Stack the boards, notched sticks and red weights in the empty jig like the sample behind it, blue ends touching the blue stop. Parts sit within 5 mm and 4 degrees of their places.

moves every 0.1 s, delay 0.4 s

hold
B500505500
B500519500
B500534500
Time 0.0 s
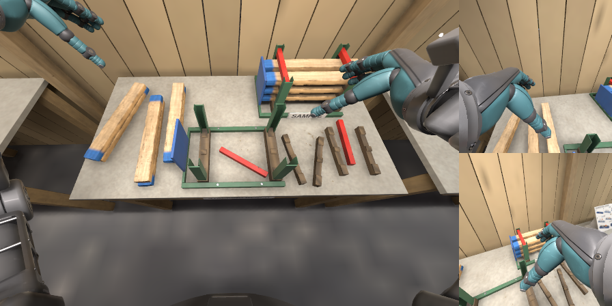C566 R549555307459580545561487578096t515488623i521606624m504606625r487607622e632564252 L428550339542587528527517405096t515512623i521394624m504394625r487393622e379583256 E499565

B500544500
B500543500
B500533500
B500515500
hold
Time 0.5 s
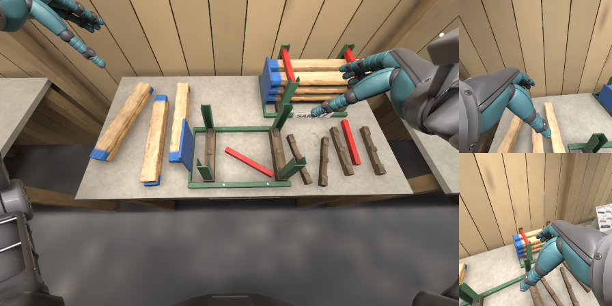C566 R549555307459579545561488578096t515488623i521606624m504606625r487607622e632564252 L428550339541587528527517405096t515512623i521394624m504394625r487393622e379583256 E499565

hold
hold
hold
hold
hold
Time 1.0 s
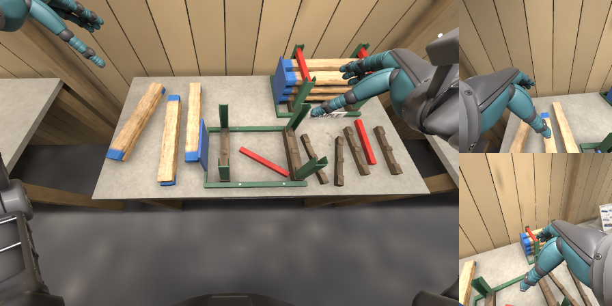C566 R549554307459580545561487578096t515488623i521606624m504606625r487607622e631564252 L428551339542586528527517405096t515512623i521394624m504394625r487393622e379583256 E499565

hold
hold
E498499
E486492
E470482
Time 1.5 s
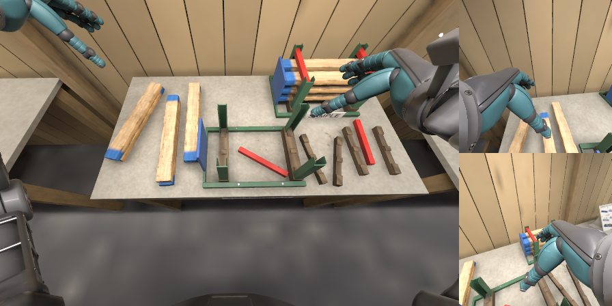C566 R549554307459580545561487578096t515488623i521606624m504606625r487607622e632564252 L428550339542587528527517405096t515512623i521394624m504394625r487393622e379583256 E499565

E460476
E467480
hold
hold
hold
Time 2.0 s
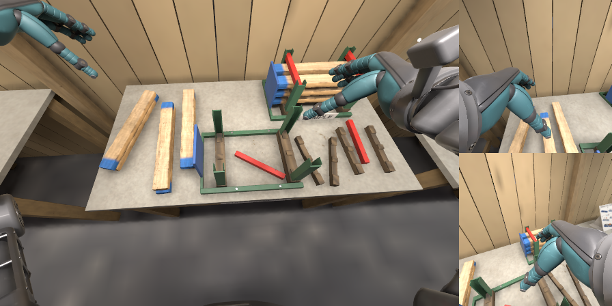C563 R542555310455579541554487583096t515488623i521606624m504606625r487607622e630565263 L418551331539587532536517408096t515512623i521394624m504394625r487393622e378584244 E494562

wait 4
Lr500501500
Li501500500m501500500r500518501
Li502500500r501547490
Li502500500m502500500r502561461
Lr502542450
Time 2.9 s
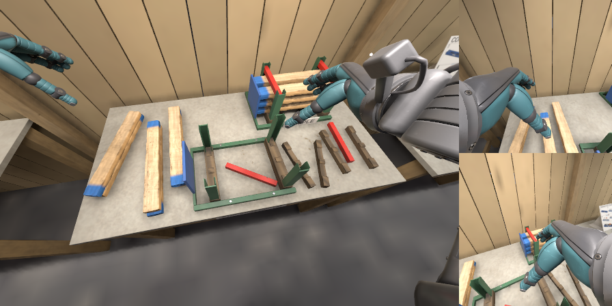C560 R537556312452579538548487587096t515488623i521606624m504606625r487607622e627566271 L412552324537587534542517411096t515512623i521394624m504394625r487393622e378585234 E490560

Lr502515459
hold
hold
hold
Rr500499500
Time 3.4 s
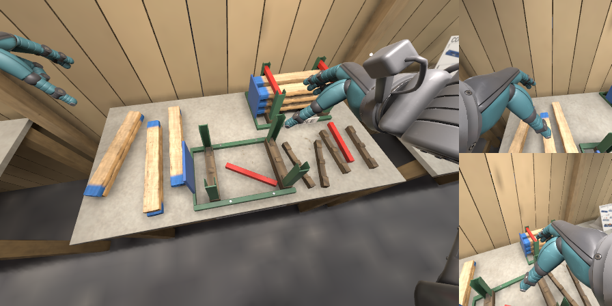C560 R537556312452579538548487587096t515488623i521606624m504606625r487607622e627566271 L412552324537587534542517411096t515512623i523394624m506394625r490460573e378585234 E490560

Ri501500500m501500500r500482501
Ri502500500r501452490
Ri502500500m502500500r502439461
Rr502459450
Rr502485464
Rr501498482
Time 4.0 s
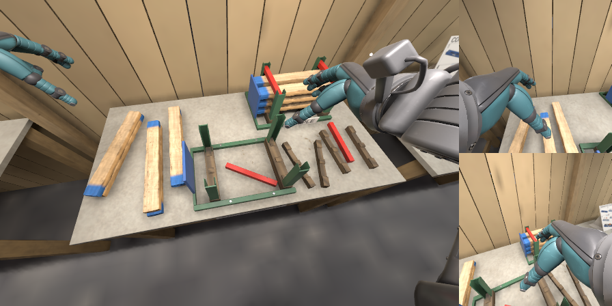C560 R537556312452579538548487587096t515488623i522605624m505606625r488582621e627566271 L412552324537587534542517411096t515512623i523394624m506394625r490460566e378585234 E490560

Rr500500492
R500501500t500504501i500494501m500495500 Lt500496501i500506501m500505500
R499505500t500512501i500485501m500488500 L500500500500502501500t500488501i500515501m500512500
R498512500499499499500t500512501i500486501m500488500 L500500500499504501500t500488501i500514501m500512500
R495524500497499497500t500513500i501489500m500488500 L500499501498507503500t500487500i501510500m500512500
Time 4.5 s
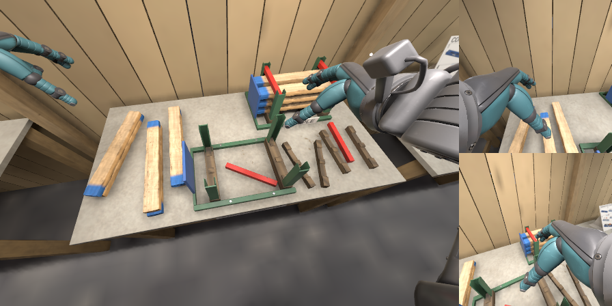C560 R537556312452579538548487587096t515488623i523606624m506606625r490540568e627566271 L412552324537587534542517411096t515512623i523394624m506394625r490460566e378585234 E490560

R492536500496499496500t500512500i501489500m500488500 L501499502498510505500t500495500i501504500m500505500
R490546500495498495500t500513500i500490500m500488500 L502500503497514506500t500495500i500502500m500505500
R489553499494497494500t500512500i500489500m500488500 L504500504497516507500t500495500i500501500m500502500r500500499
R488556500494497494500t500511500i500489500m500488500e496517503 L505499505498517508500t500498500m500502500
R487556500494498494500t500510500i500494500m500493500e495515505 L507499506498518508500t500494500i500503500m500503500
